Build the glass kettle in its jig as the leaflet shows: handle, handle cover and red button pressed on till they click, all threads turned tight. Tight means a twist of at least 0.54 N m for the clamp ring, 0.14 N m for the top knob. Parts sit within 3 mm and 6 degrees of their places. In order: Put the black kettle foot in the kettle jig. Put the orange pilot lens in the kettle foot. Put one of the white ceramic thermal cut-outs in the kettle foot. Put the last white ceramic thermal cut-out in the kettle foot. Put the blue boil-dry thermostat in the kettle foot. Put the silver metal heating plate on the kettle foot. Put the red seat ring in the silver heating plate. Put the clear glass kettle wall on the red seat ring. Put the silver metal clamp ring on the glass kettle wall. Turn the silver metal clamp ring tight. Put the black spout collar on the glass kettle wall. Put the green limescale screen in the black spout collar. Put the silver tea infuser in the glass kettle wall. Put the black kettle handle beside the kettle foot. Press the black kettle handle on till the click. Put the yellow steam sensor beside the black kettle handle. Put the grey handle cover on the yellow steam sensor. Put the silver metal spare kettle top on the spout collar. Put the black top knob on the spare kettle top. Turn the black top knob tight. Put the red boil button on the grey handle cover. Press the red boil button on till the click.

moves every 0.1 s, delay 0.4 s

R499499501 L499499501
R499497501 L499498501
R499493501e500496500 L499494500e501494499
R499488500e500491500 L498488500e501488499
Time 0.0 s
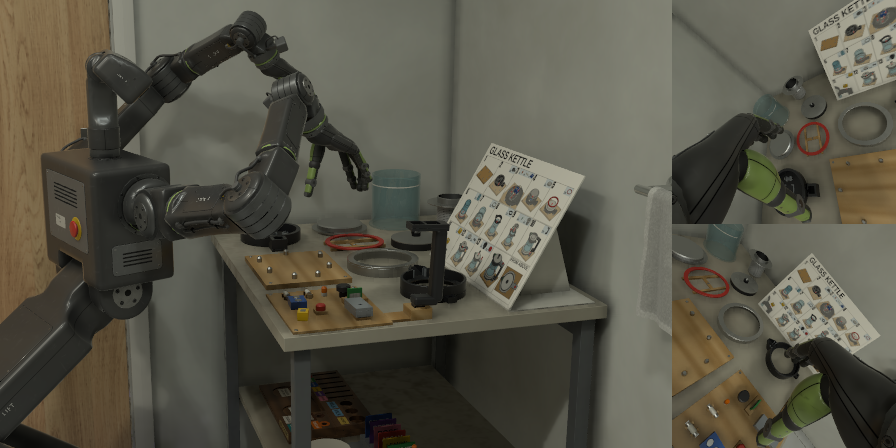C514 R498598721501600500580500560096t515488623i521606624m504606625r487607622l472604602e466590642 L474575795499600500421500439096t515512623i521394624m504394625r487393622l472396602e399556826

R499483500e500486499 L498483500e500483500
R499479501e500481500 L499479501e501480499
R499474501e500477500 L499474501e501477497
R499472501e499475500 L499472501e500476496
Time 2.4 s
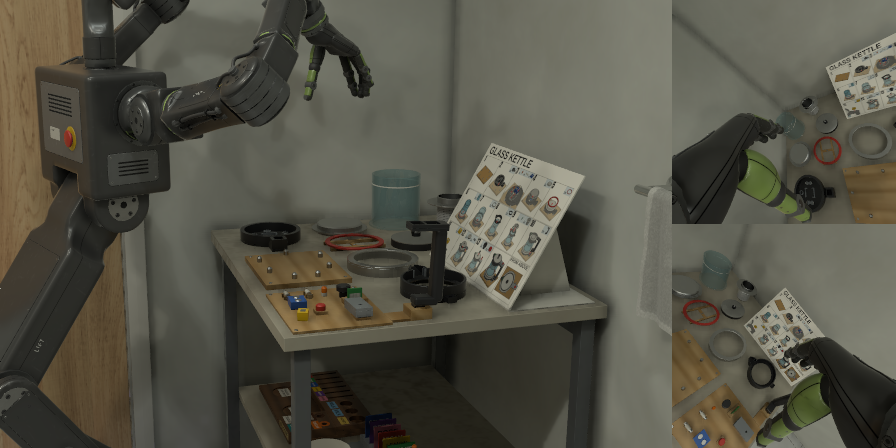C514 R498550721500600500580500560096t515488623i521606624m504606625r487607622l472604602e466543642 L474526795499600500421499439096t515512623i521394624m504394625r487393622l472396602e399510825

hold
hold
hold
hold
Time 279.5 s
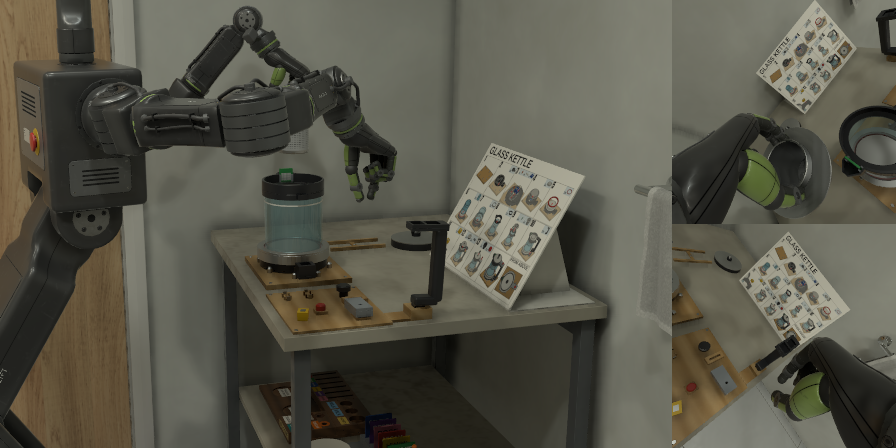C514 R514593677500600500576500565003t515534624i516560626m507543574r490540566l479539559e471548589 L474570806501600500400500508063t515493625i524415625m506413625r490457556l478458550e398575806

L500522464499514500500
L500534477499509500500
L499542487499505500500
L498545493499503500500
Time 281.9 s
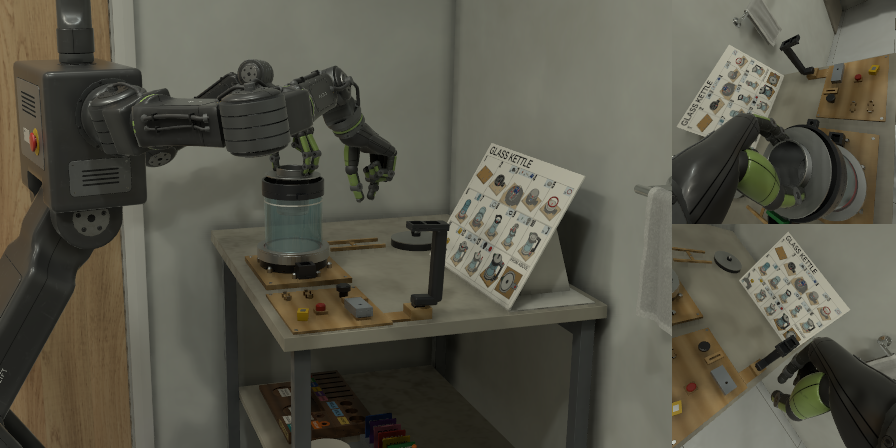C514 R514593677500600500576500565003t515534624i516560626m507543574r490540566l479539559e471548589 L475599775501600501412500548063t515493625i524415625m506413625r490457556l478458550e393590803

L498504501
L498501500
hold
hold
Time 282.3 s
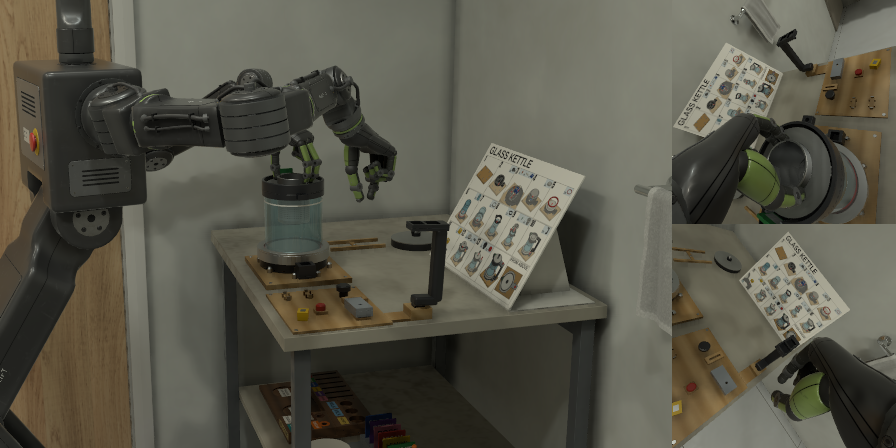C514 R513593677500600500576500565003t515534624i516560626m507543574r490540566l479539559e471548589 L476604774502600502412501548063t515493625i524415625m506413625r490457556l478458550e391593802

L499500499
L499501499t501483499i499509500m500509499
Lt500494500i499503500m500503500
Lt500501500i500499500m500499500
L499499500t500503500i500497500m500497500
Lt500505500i500495500m500495500
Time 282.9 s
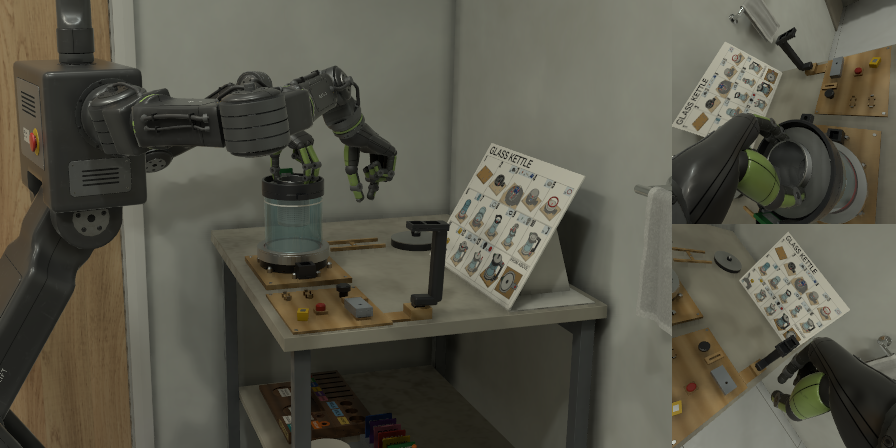C514 R513593677500600500576500565003t515534624i516560626m507543574r490540566l479539559e471548589 L476605774502600502412501548063t515493625i524415625m506413625r490457556l478458550e391594802

Lt500508500i500489500m500491500r500502504l500502504
Li500492500m500493500l500501503
Lt500503500m500496500r500502507l501502506
L499498501l501501502
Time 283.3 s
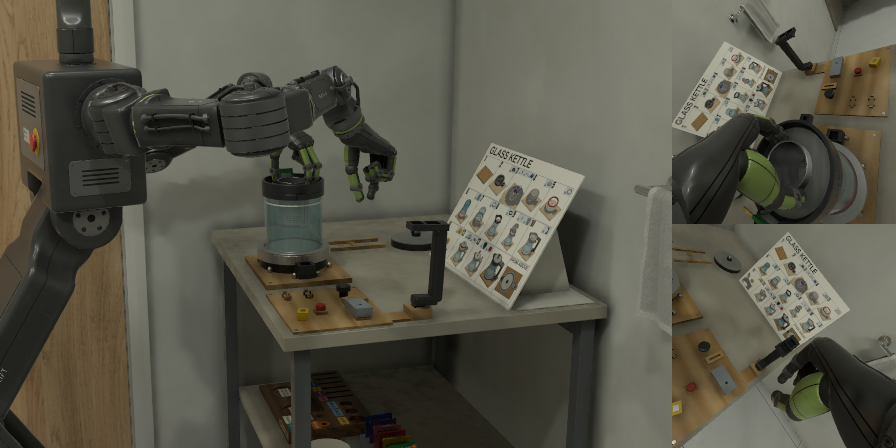C514 R513593677500600500576500565003t515534624i516560626m507543574r490540566l479539559e471548589 L476605774502600502412501548068t515495625i524413625m506411625r490457556l478458550e391594802

L498492501l501502503
L497484502499499500500m500501500r500500502l501501503
L494479508499495501500r500500502
L490477515500491500500r500500502
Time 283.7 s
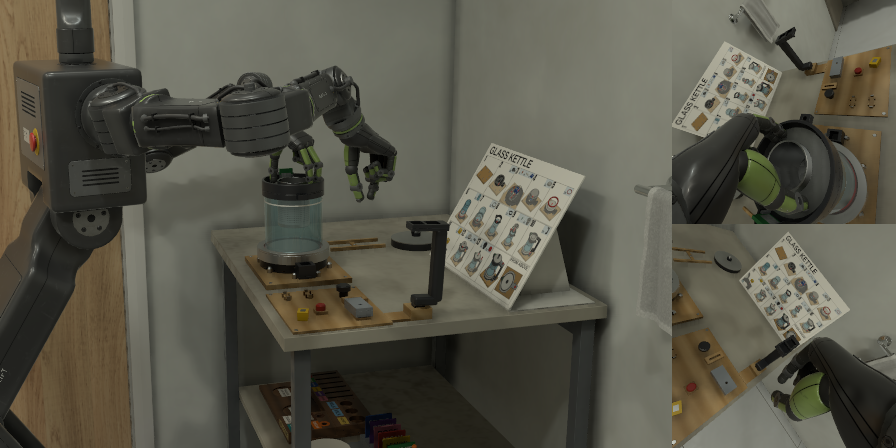C514 R513593677500600500576500565003t515534624i516560626m507543574r490540566l479539559e471548589 L476605774502600502412501548083t515502625i524404625m506404626r490459561l478460555e391594802

L485481522500487500500
L481486527500485500500r500501501l500499501
L480491529500483500500
L480494528500483501500
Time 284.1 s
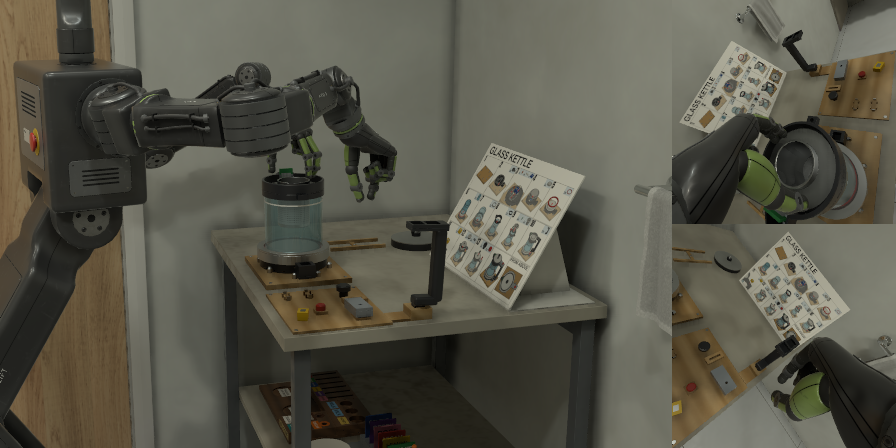C514 R514593677500600500576500565003t515534624i516560626m507543574r490540566l479539559e471548589 L474598777501600501410501544082t515502625i524404625m506405626r490459564l479462558e391591803

L480497528499483501500
L481498528499483500500
L481500528500483500500
L482500527500484500500
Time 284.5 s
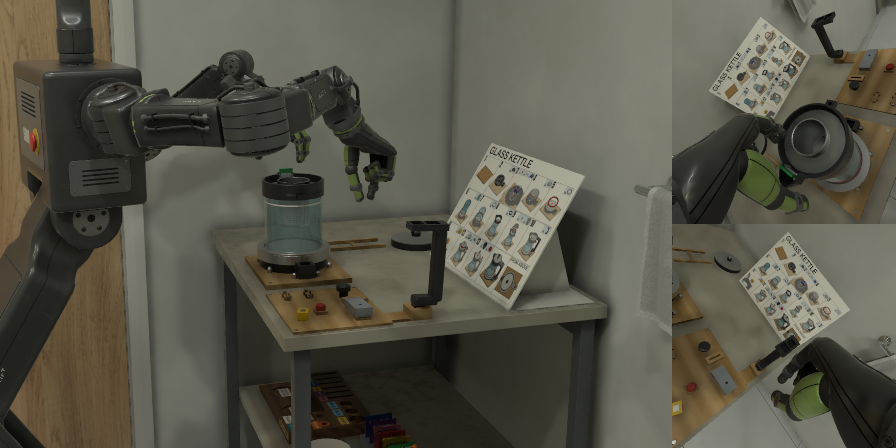C514 R513593677500600500576500565003t515534624i516560626m507543574r490540566l479539559e471548589 L467593788501600501402501522082t515502625i524404625m506405626r490460566l479461559e384589807

L485500521500487500500
L489500515500490501500
L494500507
L498499502
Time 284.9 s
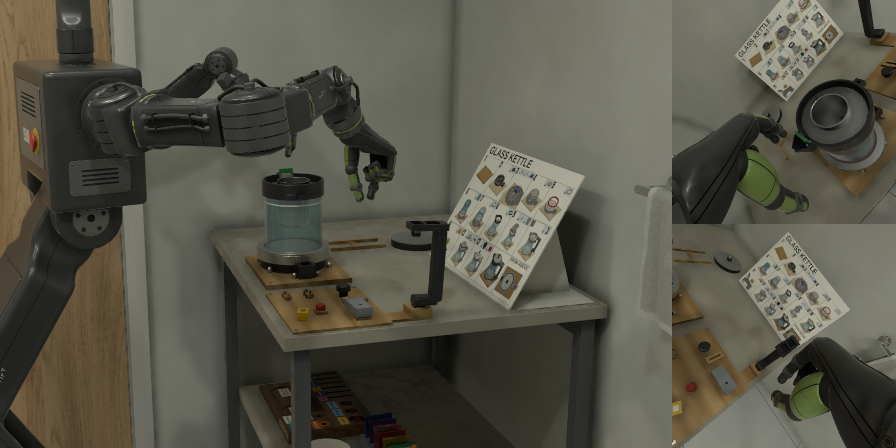C514 R513593677500600500576500565003t515534624i516560626m507543574r490540566l479539559e471548589 L459593800501600500400501497082t515502625i524404625m506405626r490460566l479461559e374588810

hold
hold
hold
hold
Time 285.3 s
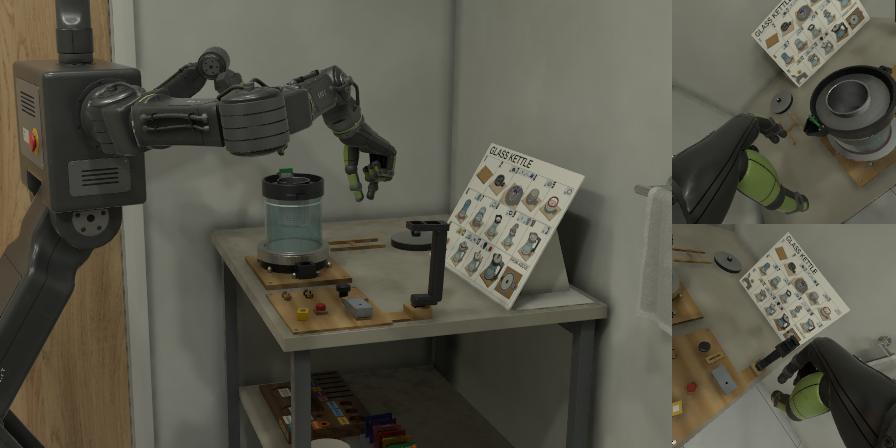C514 R513593677500600500576500565003t515534624i516560626m507543574r490540566l479539559e471548589 L455594805500600500401500485082t515502625i524404625m506405626r490460566l479461559e369587812

L499499499
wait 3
Rt500498501i500502501m500500501
Rt500489502i500514502m499501511
Rt500473503i502528502m498511532
Rt500462499i505536499m497543547
Rt500464497i505532497m498557539
Ri507520496m502545520
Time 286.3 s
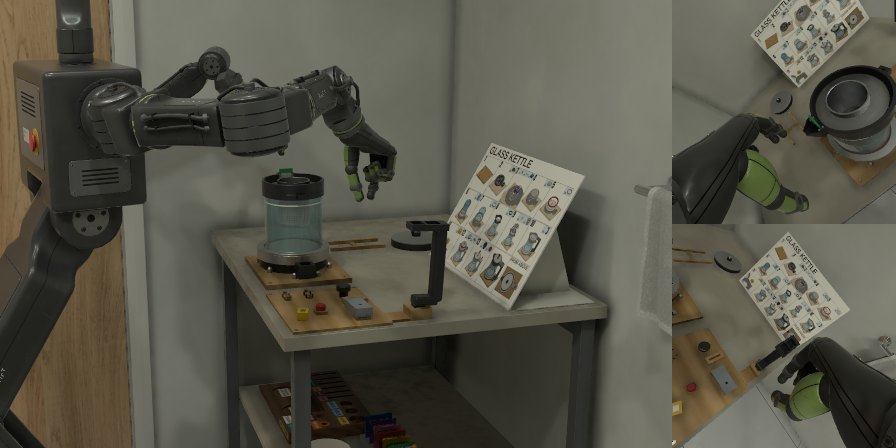C514 R513593677500600500576500565003t515534624i516561626m507543574r490540566l479539559e471548589 L456594805500600500401500485082t515502625i524404625m506405626r490460566l479461559e369587812

Rm503527503
Ri503503499m502512499
hold
Rt500506501i500496501m500497499
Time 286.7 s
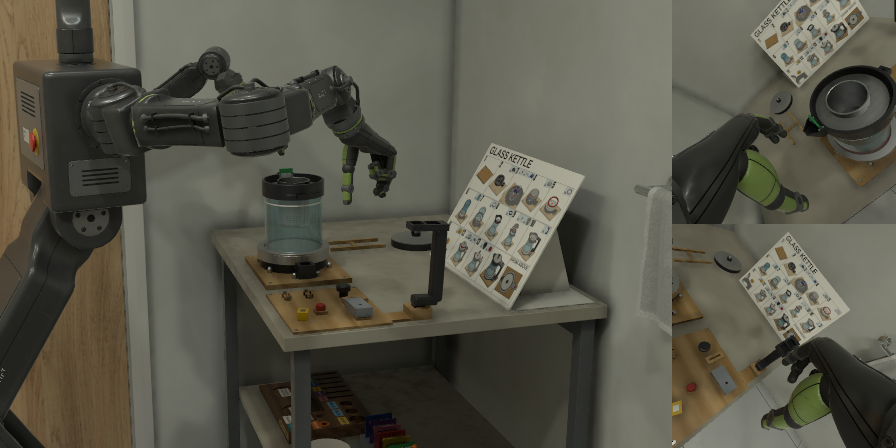C514 R513593677500600500576500565073t515499625i519597627m504578622r490540566l479539559e471548589 L456594805500600500401500485082t515502625i524404625m506405626r490460566l479461559e369587812

R504500503500495500500t500516501i500484501m500488500
R510502506500489500500t500516501m500487500
R515504509501485501500t500513500i500488500m500487500
R517504510501483501500t500513500i500489500m500488500
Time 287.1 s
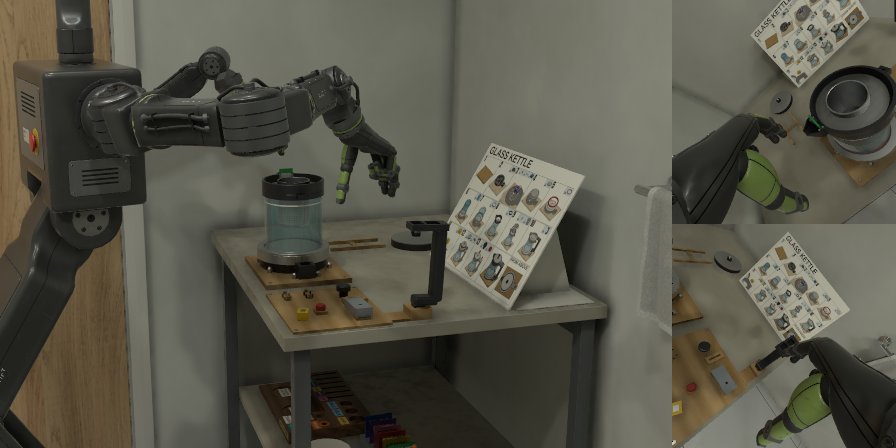C514 R513593677500600500576500565096t515488623i524606624m506605625r490540566l479539559e471548589 L455594805500600500401500485082t515502625i524404625m506405626r490460566l479461559e369587812

R518504510501482501500t500507500i500488500m500488500
R518504510501482500500t500508500i500495500m500494500
R517504510500482500500i500496500m500495500
R517504510500482500500t500501500i500499500m500499500
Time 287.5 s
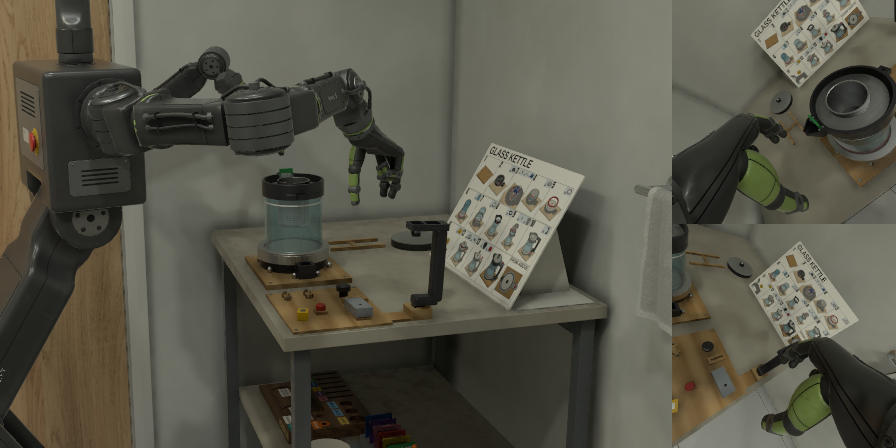C514 R517594680499600500566501575072t515504624i524590625m506592625r490540566l479539559e473548591 L455594805500600500401500485082t515502625i524404625m506405626r490460566l479461559e369587812

R518504511501482500500t501505500i500495500m500497500r500500499l500500499
R518504511501482500500t500501500i500499500m500499500r500501500l500500501
R518504510501482500500t500508499i500496499m500496499r500500499l500500499e516502529
R517505510500482500500t500499500i500501500m500499500r500500501l501500501
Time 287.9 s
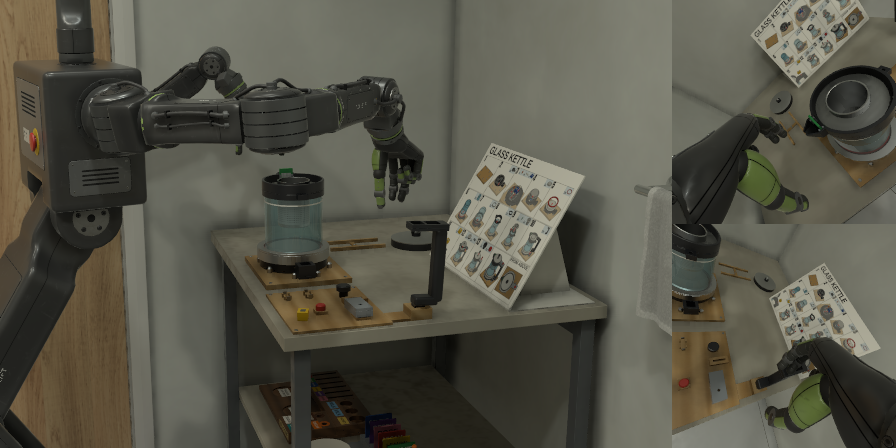C514 R525596684497600500544501590052t515514624i524581625m506582625r490540566l479539559e478549598 L456594805500600500401500485082t515502625i524404625m506405626r490460566l479461559e369587812

R517504510500482500500
R517505510501482501500
R518504510501482500500
R518505510500482500500
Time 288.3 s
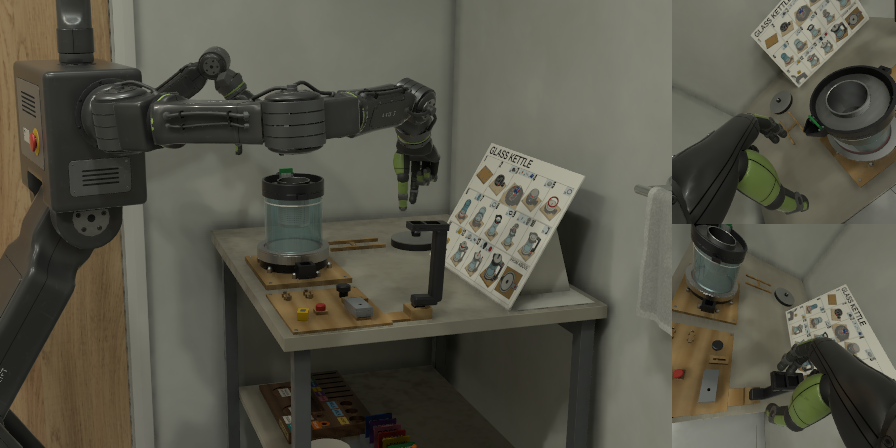C514 R534598689496600500519501598046t515517624i524577625m506579625r490540566l478539559e484550609 L456594805500600500401500485082t515502625i524404625m506405626r490460566l479461559e369587812

R516504509500484500500
R514504508500487500500
R508502504500492500500
R502500501
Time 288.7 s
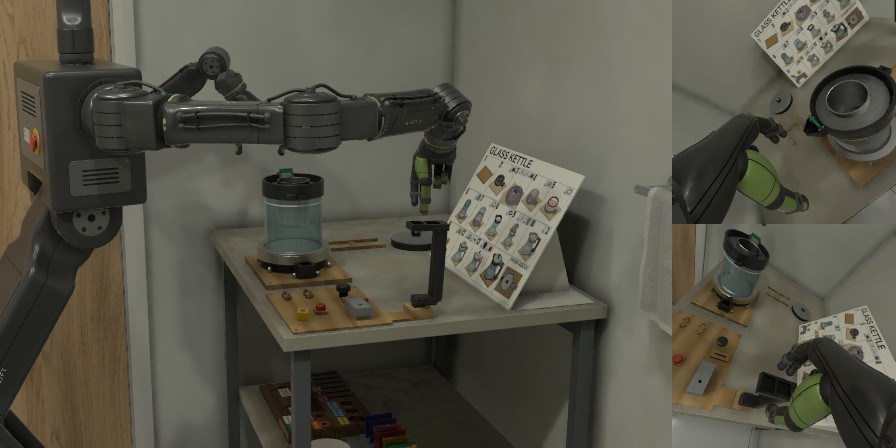C514 R542601693495600500492500600047t515516624i524578625m506578625r490540566l479539560e490553625 L456594805500600500401500485082t515502625i524404625m506405626r490460566l479461559e369587812

R499498498500499499500
hold
hold
R496503499500501500500
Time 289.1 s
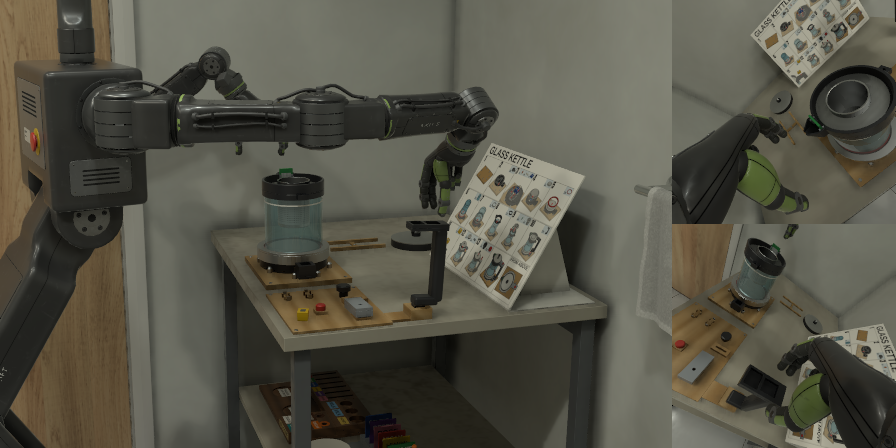C514 R547603697494600499473500596048t515516624i524578625m506578625r490540566l479539560e492555646 L456594806500600500401500485082t515502625i524404625m506405626r490460566l479461559e369587812

R492507500
R491511500
R492513499
R494513499
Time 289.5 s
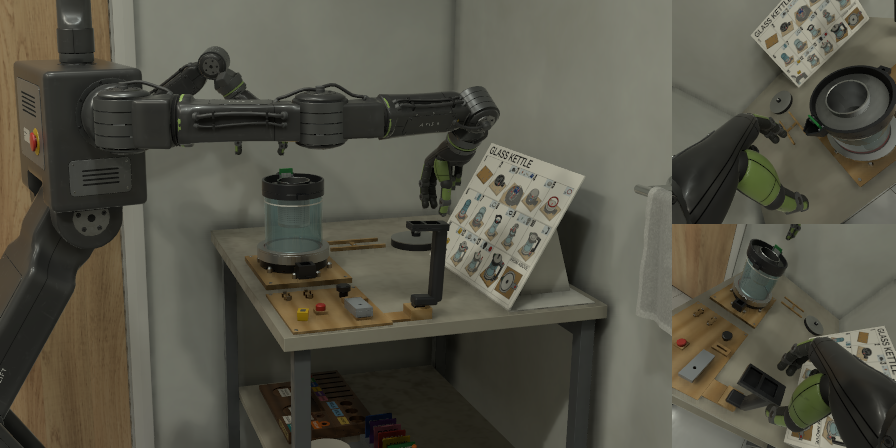C514 R548602697495600499472500596048t515516624i524578625m506578625r490540566l479539560e492555647 L455593805500600500401500485082t515502625i524404625m506405626r490460566l479461559e369587812

R497511499 L499499499
R498507500
hold
hold
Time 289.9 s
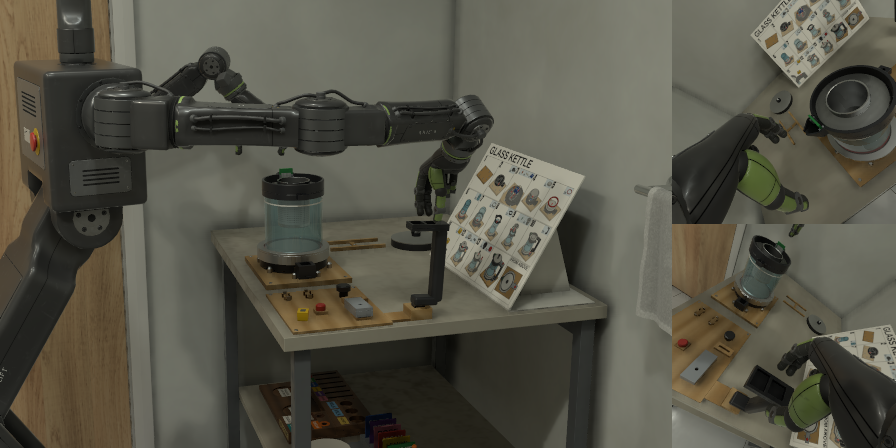C514 R545607697495600499472500596048t515516624i524578625m506578625r490540566l479539560e492557641 L455594805500600500401500485082t515502625i524404625m506405626r490460566l479461559e369587812

Rt500502500i500498500m500498500
Rt500512500i500488500m500488500
hold
Rt500511500i500488500m500488500
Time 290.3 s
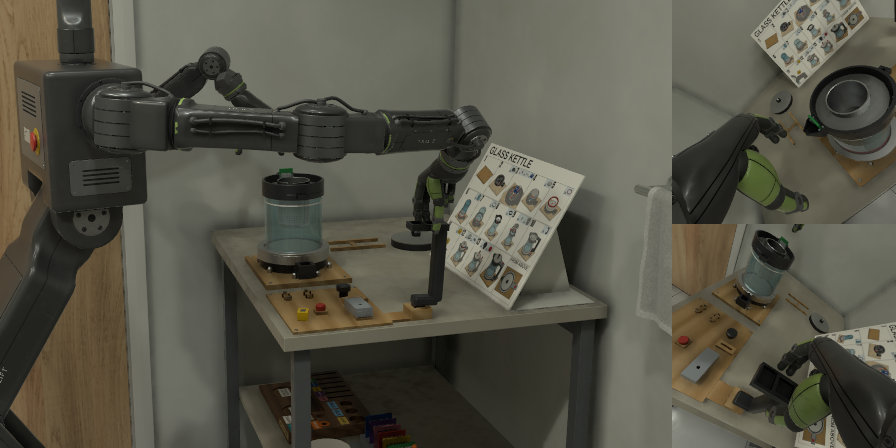C514 R545611697495600499472500596048t515516624i524578625m506578625r490540566l479539560e492559640 L455594805500600500401500485082t515502625i524404625m506405626r490460566l479461559e369587812

Rt500502500i500498500m500499500
Rt501518495i499492498m500493497r500500498l500500498
Rt503534488i498485495m499487494r500500497l500500497
Rt505541481i497480492m499481491
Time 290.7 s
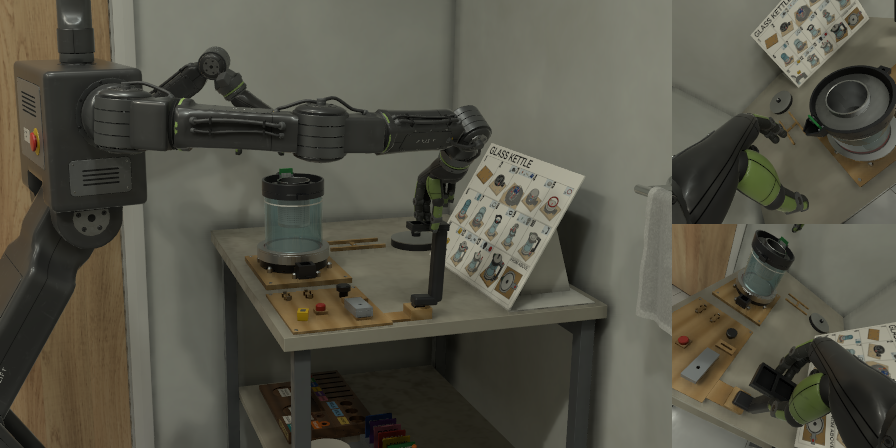C514 R545611697495600499472500596031t515523625i524569626m506569625r490540566l479539560e492559640 L455594805500600500401500485082t515502625i524404625m506405626r490460566l479461559e369587812

Rt505539483r500500497l501500497
Rt505540482i497477492m500479491r500500497
Rl501501498
Rm499479491r500500497l500500498
hold
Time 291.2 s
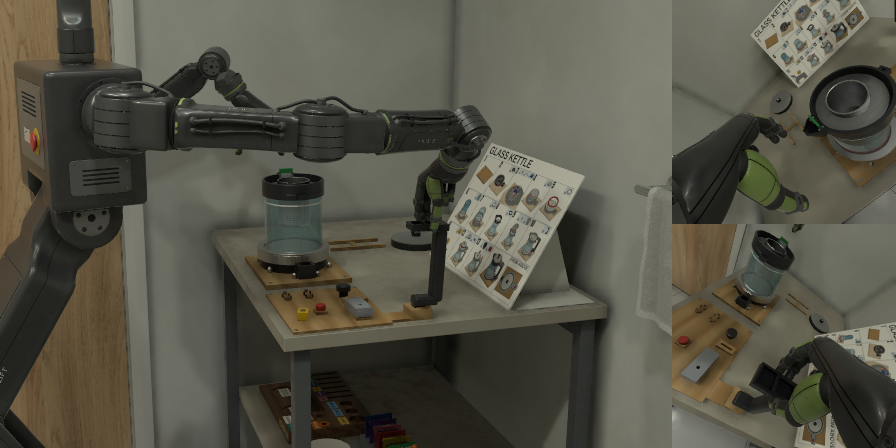C514 R545611697495600499472500596027t515526624i524568625m506569625r490540564l479539557e492559640 L455594805500600500401500485082t515502625i524404625m506405626r490460566l479461559e369587812

Rr500500497l500500498
hold
hold
R498498499r499501498l500501499
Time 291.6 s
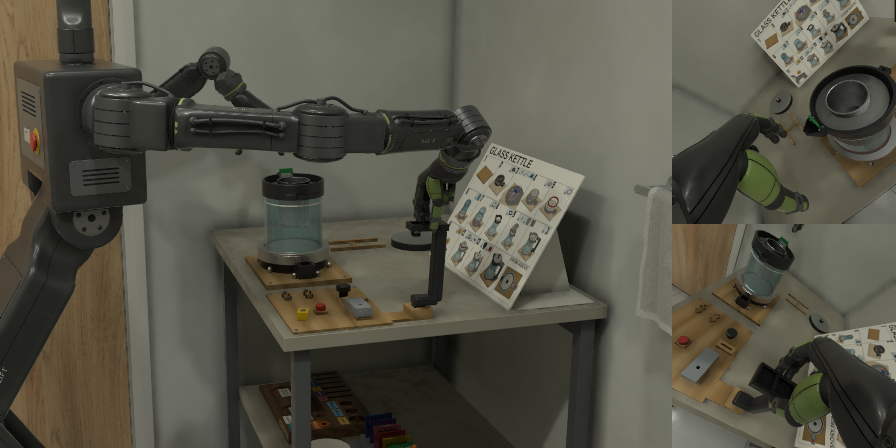C514 R545611697495600499472500596027t516526624i525568625m507568625r491540560l479539554e492559640 L455594805500600500401500485082t515502625i524404625m506405626r490460566l479461559e369587812

hold
hold
R499490499r500502499l500501499
R498482499500501500500e500488499
R495477501500503500500e500485494
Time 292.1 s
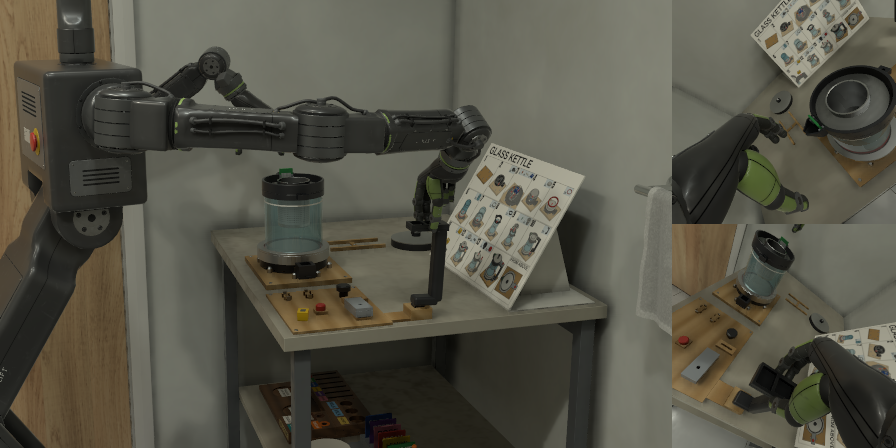C514 R544611697495600499472500596027t516526624i525568625m506568625r490540558l479540552e492559640 L455594805500600500401500485082t515502625i524404625m506405626r490460566l479461559e369587812

R492476503500505500500e499487489
R486479508500510499500e498492478
R479486511499516499500e497492472
R475490514500518500500
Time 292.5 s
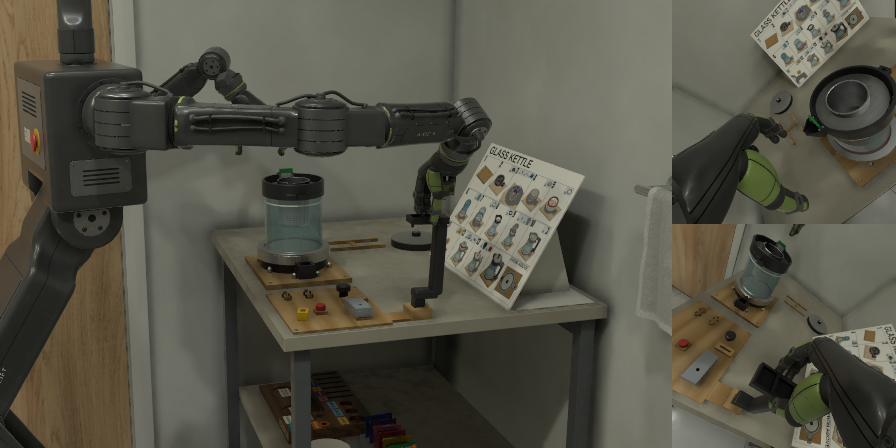C514 R544606697495600499473500596027t516526624i525568625m506568625r490542556l478541551e492557639 L456594805500600500401500485082t515502625i524404625m506405626r490460566l479461559e369587812

R474494514500519500500
R475492515500519500500
R475494515500519500500
R475495515501519500500
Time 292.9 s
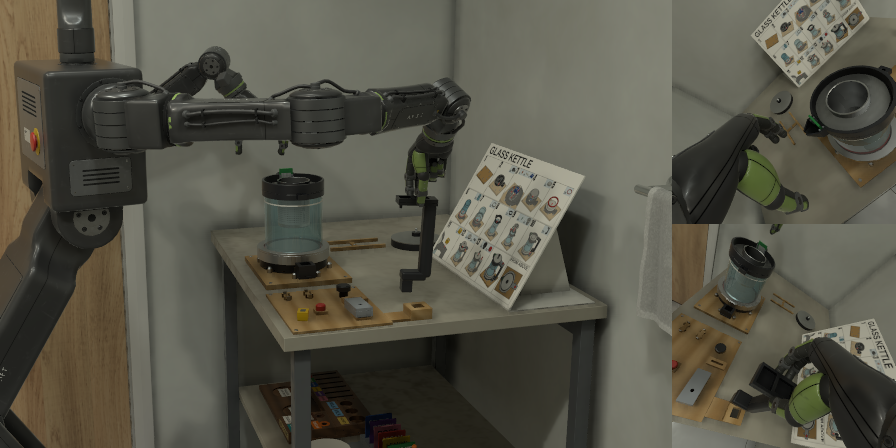C514 R538599701496600499491501600027t516526624i525568625m506568625r490542556l478541551e491552629 L456594805500600500401500485082t515502625i524404625m506405626r490460566l479461559e369587812

R475495515500519500500
R475496515500519500500
R475497515500519500500e499482504
R475498515500519501500
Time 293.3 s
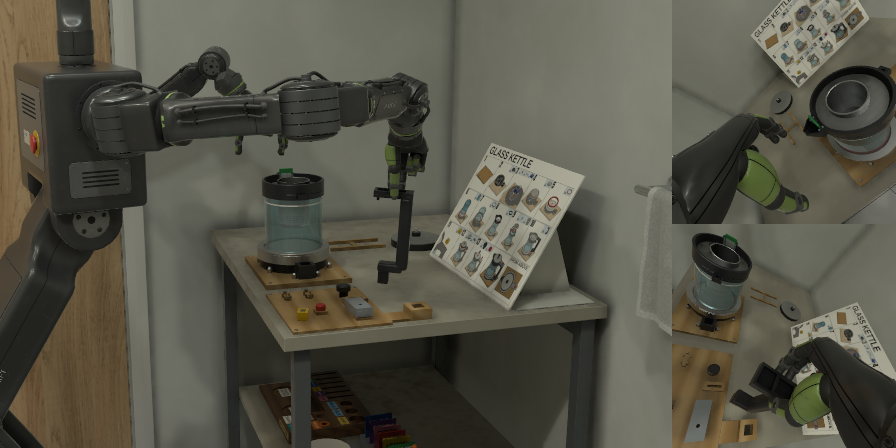C514 R528597708496600500519500598027t516526624i525568625m506568625r490542556l478541551e489548621 L455594805500600500401500485082t515502625i524404625m506405626r490460566l479461559e369587812

R475498515500519500500
R475501514499520500500
R475499514500520500500
R476499515500520500500
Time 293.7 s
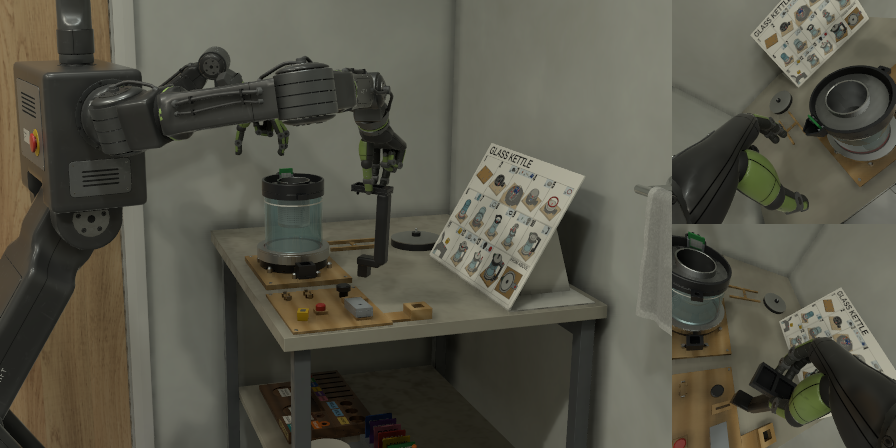C514 R518596715497600502545500589027t516526624i525568625m506568625r490542556l478541551e487542619 L455593805500600500401500485082t515502625i524404625m506405626r490460566l479461559e369587812

R476500515500519500500
R476500515500519500500e502490531
R475499514499519500500e500488535
R475499516499519500500e499489539
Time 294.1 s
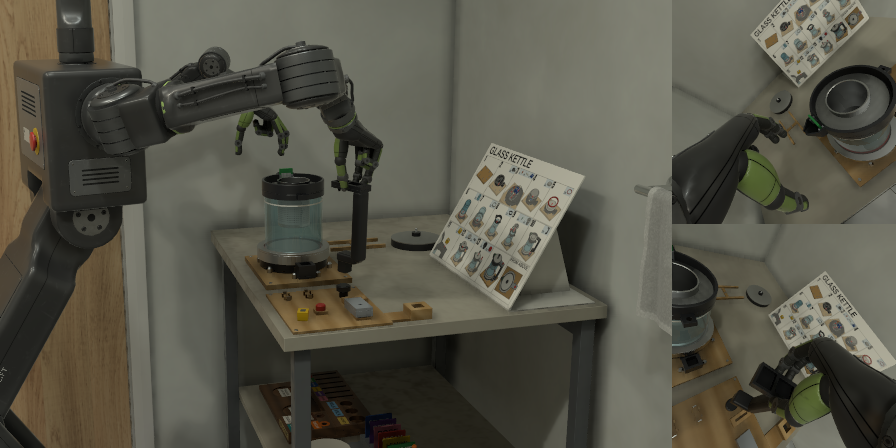C514 R507596721497600502568500573027t516526624i525568625m506568625r490542556l478541551e488536625 L455594805500600500401500485082t515502625i524404625m506405626r490460566l479461559e369587812

R475500518500519500500
R478500521500516500500
R481501523500512500500
R484501525500508500500
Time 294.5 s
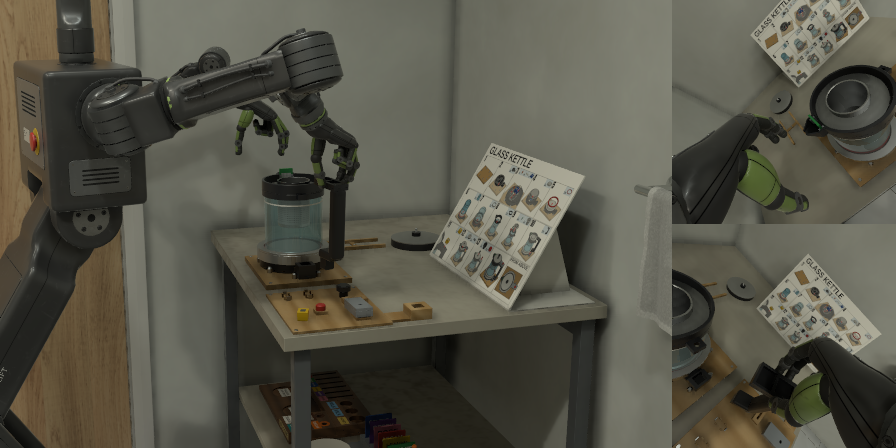C514 R497596728498600502586500552027t516526624i525568625m506568625r490542556l478541551e488531638 L455594805500600500401500485082t515502625i524404625m506405626r490460566l479461559e369587812

R488501524500504500500
R492500521e493500526
R494500517
R496499509
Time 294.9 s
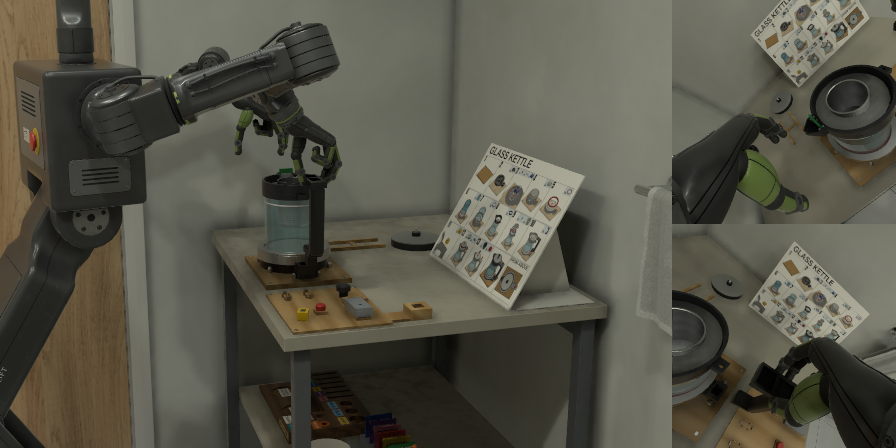C514 R488597738499600503595500532027t516526624i525568625m506568625r490542556l478541551e487529655 L455594806500600500401500485082t515502625i524404625m506405626r490460566l479461559e369587812

hold
hold
hold
hold
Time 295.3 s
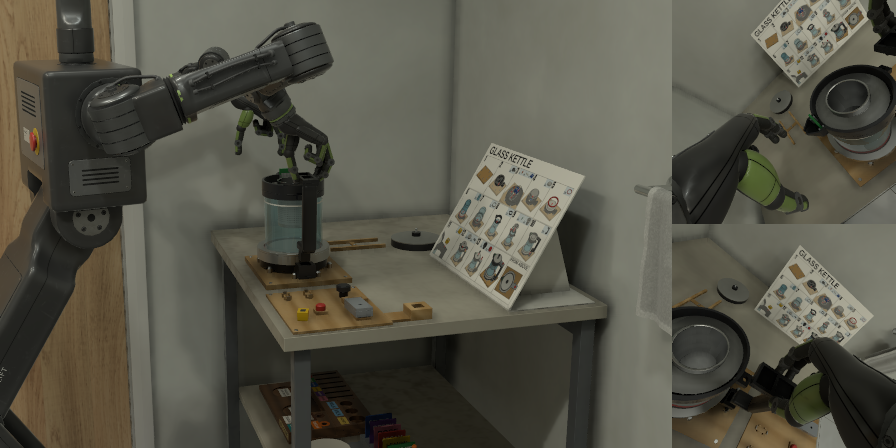C514 R485598747499600502595500530027t516526624i525568625m506568625r490542556l478541551e484530667 L455594806500600500401500485082t515502625i524404625m506405626r490460566l479461559e369587812

hold
R501499498
hold
hold
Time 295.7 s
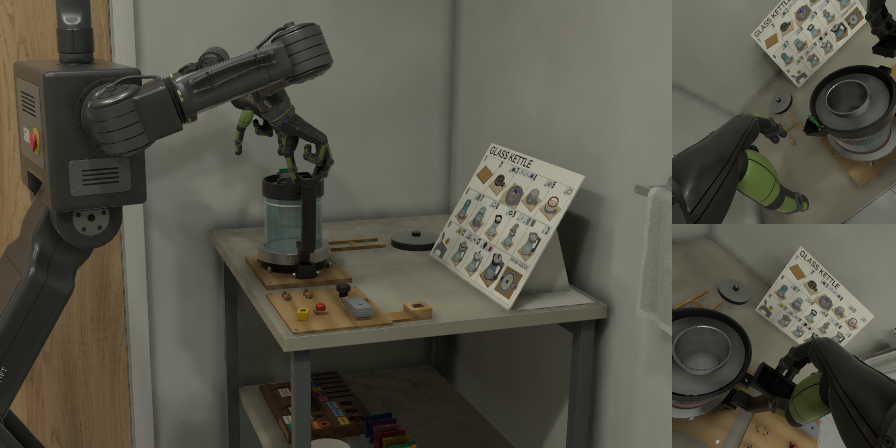C514 R485598747499600503595500530027t516526624i525568625m506568625r490542556l478541551e484530668 L455594805500600500401500485082t515502625i524404625m506405626r490460566l479461559e369587812

hold
R500501501500501500500
R500504503
R500503502
